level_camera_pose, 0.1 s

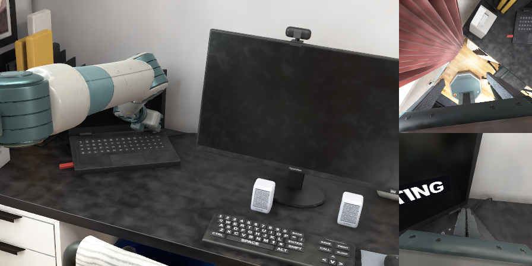R -92 799 1631, 31 61 73, 92 0 -39, 3. L -619 462 1108, 0 100 0, 90 0 44, 128. Camera 851, 3 44 90, 100 -7 0
R477700658531561573592500461003 L345616527500600500590500544128

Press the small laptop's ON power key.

R476690645531562573592500461034 L345615526500600500590500544128
